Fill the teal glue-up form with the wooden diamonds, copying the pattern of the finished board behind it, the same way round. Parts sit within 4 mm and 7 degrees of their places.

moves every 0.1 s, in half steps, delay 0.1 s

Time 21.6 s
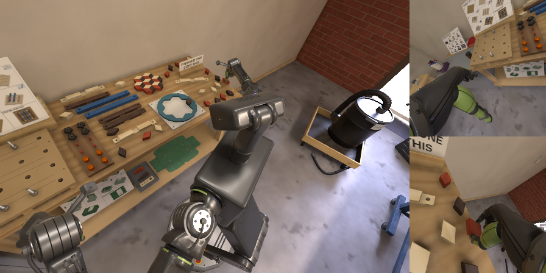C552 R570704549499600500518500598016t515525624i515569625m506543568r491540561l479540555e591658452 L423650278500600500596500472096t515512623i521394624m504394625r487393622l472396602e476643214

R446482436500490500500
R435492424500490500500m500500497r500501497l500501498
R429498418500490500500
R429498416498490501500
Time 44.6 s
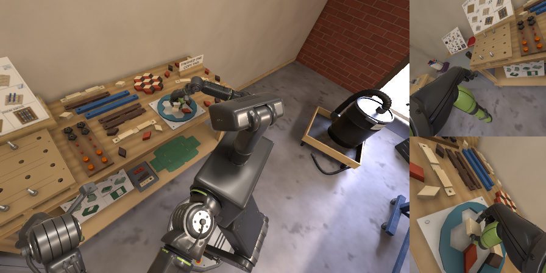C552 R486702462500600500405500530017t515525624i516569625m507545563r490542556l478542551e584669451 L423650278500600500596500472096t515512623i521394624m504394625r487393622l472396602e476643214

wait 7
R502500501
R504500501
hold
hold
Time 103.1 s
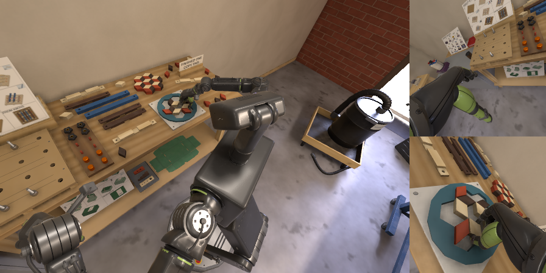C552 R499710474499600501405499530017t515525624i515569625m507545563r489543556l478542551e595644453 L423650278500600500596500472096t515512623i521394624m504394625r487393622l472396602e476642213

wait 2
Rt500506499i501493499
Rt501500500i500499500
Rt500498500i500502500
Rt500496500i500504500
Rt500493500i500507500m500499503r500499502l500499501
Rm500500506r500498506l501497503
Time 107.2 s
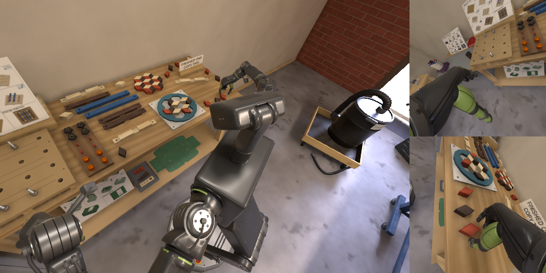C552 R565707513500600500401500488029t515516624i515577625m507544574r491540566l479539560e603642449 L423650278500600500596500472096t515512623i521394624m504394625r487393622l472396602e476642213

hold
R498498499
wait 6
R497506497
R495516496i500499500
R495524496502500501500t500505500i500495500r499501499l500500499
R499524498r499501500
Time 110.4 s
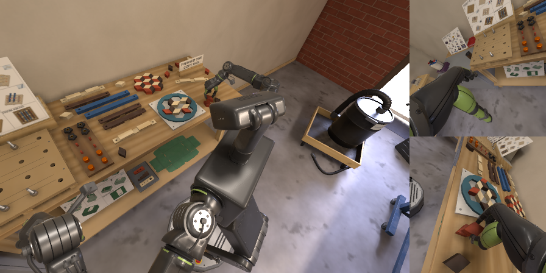C552 R532701488500600500407501462017t515524624i515568625m506545563r490541557l478541551e605641449 L423650278500600500596500472096t515512623i521394624m504394625r487393622l472396602e476642213

R419500438499484502500
R418498440500484500500t500511497r499502499e464502516 Le498500499
R419496438500484500500e457500518 Le498500499
R420496440499484502500e454500520
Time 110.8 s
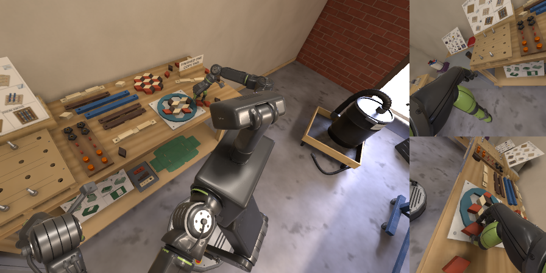C552 R515701475500600500413500451018t515524624i515568625m506545563r490543556l478542551e598642452 L423650278500600500596500472096t515512623i521394624m504394625r487393622l472396602e476642213

R422500439500484500500
R420498438500484500500
R420498438500484500500
R431498446499484502500
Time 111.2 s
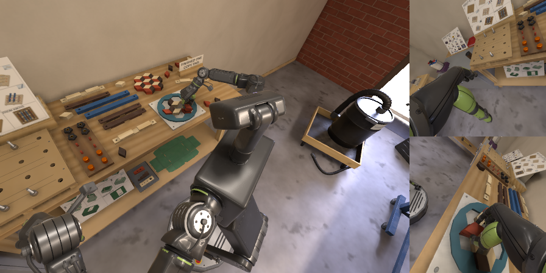C552 R498701461501600500419501441018t515524624i515568625m506545563r490543556l478542551e586643456 L423650278500600500596500472096t515512623i521394624m504394625r487393622l472396602e476642213

R442498455499484502500
R460500467500486500500e458500506
R473500477500490500500e467494505
R488498490499494502500e485498502
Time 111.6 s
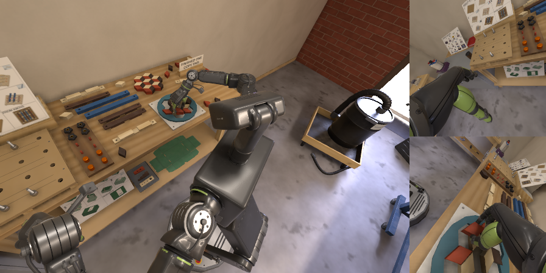C552 R488702454501600500426500433018t515524624i515568625m506545563r490543556l478542551e576643457 L423650278500600500596500472096t515512623i521394624m504394625r487393622l472396602e476643214

R499498498
hold
hold
hold
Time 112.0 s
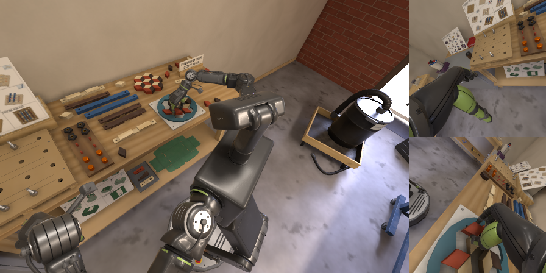C552 R487702453500600500426500432018t515524624i515568625m506545563r490543556l478542551e576643457 L423650278500600500596500472096t515512623i521394624m504394625r487393622l472396602e476643214

hold
R502498499
R504500499
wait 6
R503500497
R502504494
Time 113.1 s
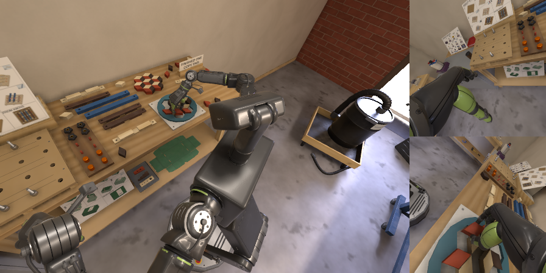C552 R488702453500600500426500432018t515524624i515568625m506545563r490543556l478542551e576644457 L423650278500600500596500472096t515512623i521394624m504394625r487393622l472396602e476643214

R503510497
R502512499
R502514501
R501516502
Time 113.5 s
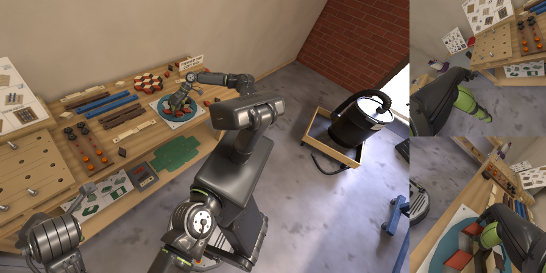C552 R488705453500600500426500432018t515524624i515568625m506545563r490543556l478542551e576644457 L423650278500600500596500472096t515512623i521394624m504394625r487393622l472396602e476643214

R501518502
R502518501
R501516498
R501512498
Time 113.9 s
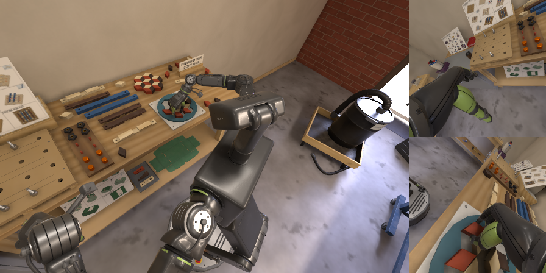C552 R488709453500600500426500432018t515524624i515568625m506545563r490543556l478542551e576646457 L423650278500600500596500472096t515512623i521394624m504394625r487393622l472396602e476643214

R502506499
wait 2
Rt501509498i501491498
Rt500503500i500497500
Rt500499500i500501500
Rt500497500i500503500
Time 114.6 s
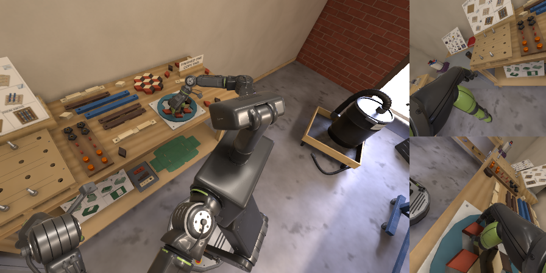C552 R488710453500600500426500432019t515523624i515569625m506545563r490543556l478542551e575646457 L423650278500600500596500472096t515512623i521394624m504394625r487393622l472396602e476643214

Rt500495500i500505500
Rt500493500i500507500m500499505r500498504l500499504
Rt500496500m500498507r500499503l500499503
Rm500499507r500498507l501498505
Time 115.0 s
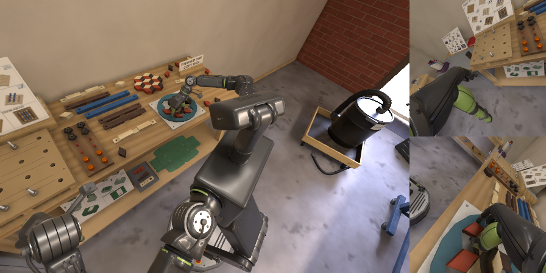C552 R488710453500600500426500432027t514517624i515576625m506544566r490542558l478541553e575646457 L423650278500600500596500472096t515512623i521394624m504394625r487393622l472396602e476643214

Rm500500506r500499504l501499502
Rm500501504r500500504l500500502
Rr500500502l500500502
Rm500500501r500500502
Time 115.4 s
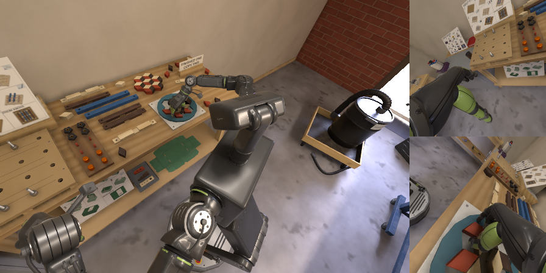C552 R488710453500600500426500432029t514517624i515577625m506544573r490541564l478540557e575646457 L423650278500600500596500472096t515512623i521394624m504394625r487393622l472396602e476643214

R501496498m500500501r500500502l501500502
R501484498
R501472498r500499501l501500501
R497470495500504500500l500500501
R490476486500508500500
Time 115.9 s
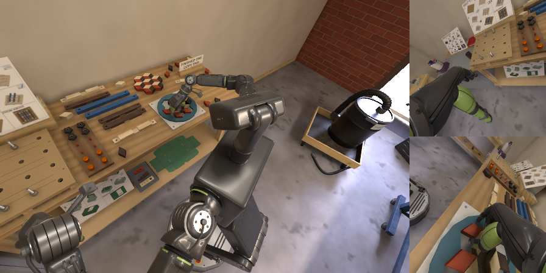C552 R488707453500600500426500433029t514517624i515577625m506544574r490541566l479540559e576645457 L423650278500600500596500472096t515512623i521394624m504394625r487393622l472396602e476643214

R473486471500512500500l500499501
R459494456500514500500
R445498440500516500500e460494502
R437498431500516500500e449490501
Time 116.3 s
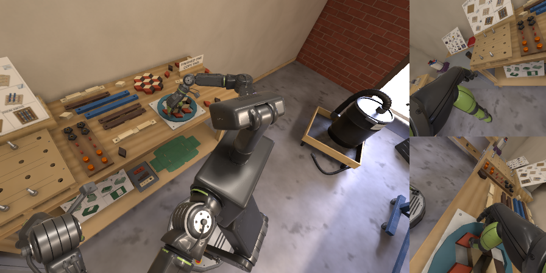C552 R481704446500600500420500440029t514517624i515577625m506544574r490540566l478539560e571644457 L423650278500600500596500472096t515512623i521394624m504394625r487393622l472396602e476643214

R432498427500516500500e444488500
R433500425502516501500
R433498425501516502500
R432496427499516502500
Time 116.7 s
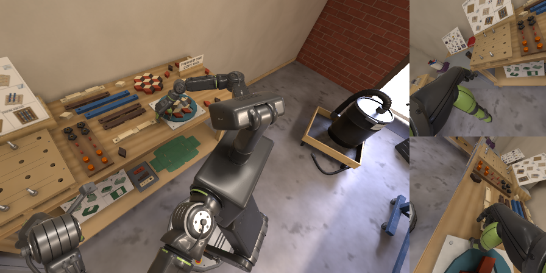C552 R466705430501600500414501450029t514517624i515577625m506544574r490540566l478539560e557642456 L423650278500600500596500472096t515512623i521394624m504394625r487393622l472396602e476643214

R432498427499516502500
R432498427500516500500e418486479
R433498425500516500500 Le500496500
R435496426499518502500
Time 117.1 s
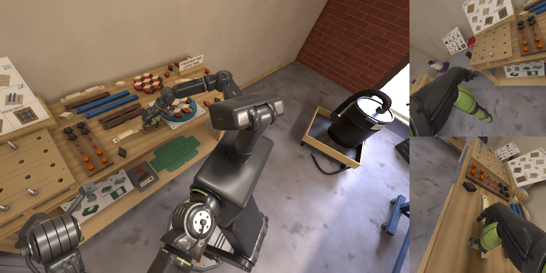C552 R453705416501600500409501459029t514517624i515577625m506544574r490540566l478539560e544641453 L423650278500600500596500472096t515512623i521394624m504394625r487393622l472396602e476643214

R434496428499518502500
R434498428499516502500
R432498427501516502500
R435500430502516501500
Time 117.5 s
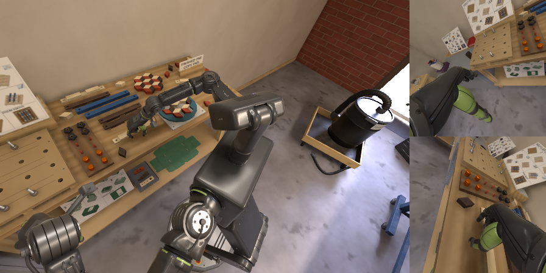C552 R436705397500600500404500472029t514517624i515577625m506544574r490540566l478539560e522640442 L423650277500600500596500472096t515512623i521394624m504394625r487393622l472396602e476642213

R442500436500516500500
R452502446499516502500e445498448
R467506463499514502500e462498459
R480508477501510502500e475506472
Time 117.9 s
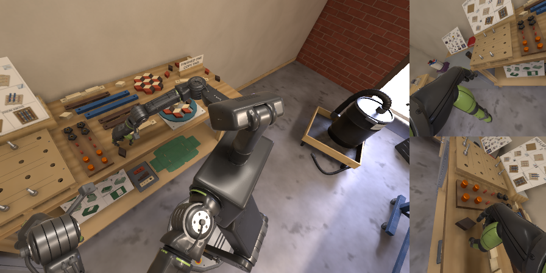C552 R424706384501600500401501483029t514517624i515577625m506544574r490540566l478539560e510641431 L423650277500600500596500472096t515512623i521394624m504394625r487393622l472396602e476642213

R493506489
R501504498500502500500
R502498501
hold
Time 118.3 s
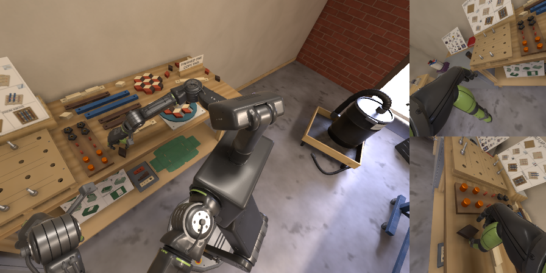C552 R422707382501600500401501487029t514517624i515577625m506544574r490540566l478539560e508642429 L423650277500600500596500472096t515512623i521394624m504394625r487393622l472396602e476642213

hold
hold
R503496503
hold
hold
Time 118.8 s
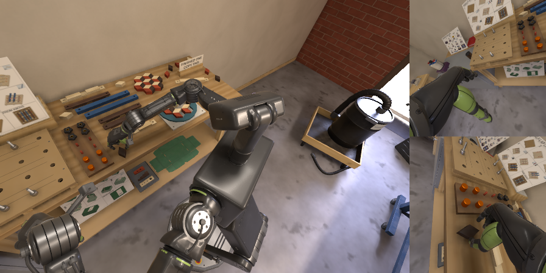C552 R422707382501600500401501487029t514517624i515577625m506544574r490540566l478539560e508642429 L423650277500600500596500472096t515512623i521394624m504394625r487393622l472396602e476642213

hold
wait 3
R505508497
R508516494499498502500t500503500i500496500
R508524494t501504500i501496500
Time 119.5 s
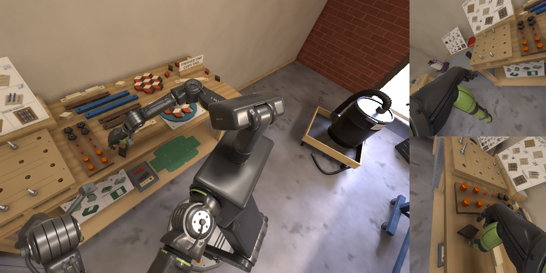C552 R422708382500600500401501486029t514517624i515577625m506544574r490540566l478539560e508642429 L423650277500600500596500472096t515512623i521394624m504394625r487393622l472396602e476642213

R506524500i500496500
R504518501t500504500i500495500
R502506501
R502500501t500503500i500495500
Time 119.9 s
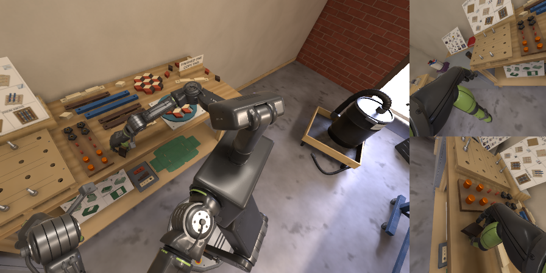C552 R423713381500600500401500486021t515522624i515571625m506544574r490540566l478539560e508645429 L423650277500600500596500472096t515512623i521394624m504394625r487393622l472396602e476642213

Rt500503500i500495500
Rt500499500i500499500
Rt500504499i500496499m500500499l501501499
Rt501509499i501491498m500500497r500500497l501501498
R502486501t501513498i502488497l501500497
R504470501500502500500m500500497r500500497l501500497
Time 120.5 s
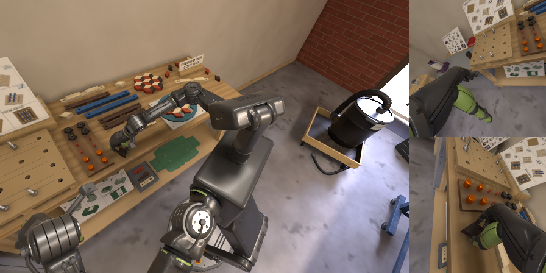C552 R423712381500600500401500486018t515524624i515568625m506544572r490540564l479539558e508645429 L423650277500600500596500472096t515512623i521394624m504394625r487393622l472396602e476642213

R508452507500504500500t501513497i502487497m500500497r500500497
R516444515500506500500i501487497m500500497r500500497l501500498
R532456531500508500500m500500497r500500497l500500498e525468527
R548476548500510500500m500500497r500501497l500500498e542478542
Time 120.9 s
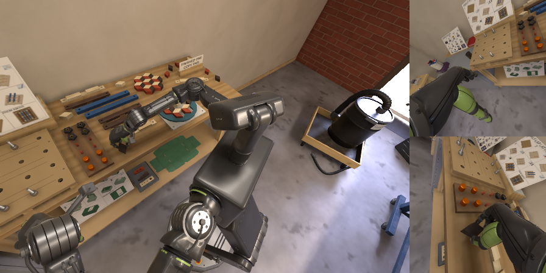C552 R426702385500600500400500490017t515524624i515568625m507544568r490540560l479539555e512639433 L423650277500600500596500472096t515512623i521394624m504394625r487393622l472396602e476642213

R564490565500510500500e559488553
R573496576498512499500m500500497r500501498l500501498e571490557
R578498582498512499500
R578498580500512500500
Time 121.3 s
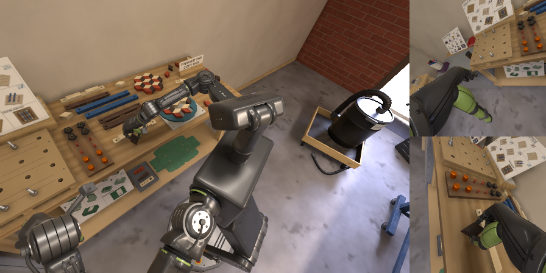C552 R440701400500600499400500499017t515524624i515568625m507544564r490541558l479540552e527637445 L423650278500600500596500472096t515512623i521394624m504394625r487393622l472396602e476642213

R578498580501510498500m500501498r500501499l500501499
R578500580501510498500
R576498581500512500500e591494532
R578498582500512500500r499501499l500501499e596494527
